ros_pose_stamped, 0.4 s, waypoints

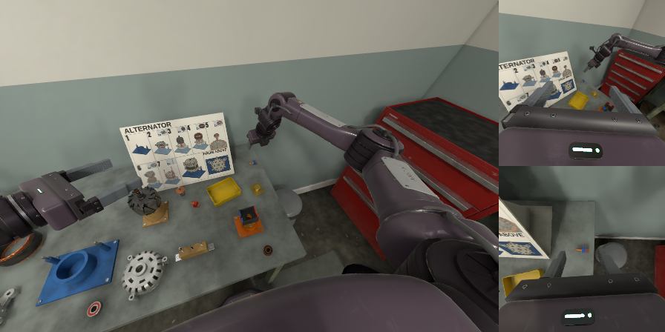R 698 -226 146, 43 6 -90, 12 -99 0, 62. L 434 187 381, 62 -74 -26, -74 -66 10, 110. Base. Camera 131 -8 658, 64 -21 -74, -30 -95 1
right_pose: {position: {x: 0.6979, y: -0.2263, z: 0.1459}, orientation: {x: -0.973, y: -0.060, z: -0.223, w: 0.015}}
right_gripper: {position: 0.0619}
left_pose: {position: {x: 0.4336, y: 0.1874, z: 0.3812}, orientation: {x: 0.737, y: -0.298, z: 0.537, w: 0.282}}
left_gripper: {position: 0.1100}
base: {forward: 0.0000, left: 0.0000, turn_left: 0.000}

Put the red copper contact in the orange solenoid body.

right_pose: {position: {x: 0.6977, y: -0.2257, z: 0.1462}, orientation: {x: -0.973, y: -0.060, z: -0.223, w: 0.015}}
left_pose: {position: {x: 0.4649, y: 0.1876, z: 0.3719}, orientation: {x: 0.769, y: -0.248, z: 0.543, w: 0.230}}
left_gripper: {position: 0.0700}
base: {forward: -0.0002, left: -0.0002, turn_left: 0.000}
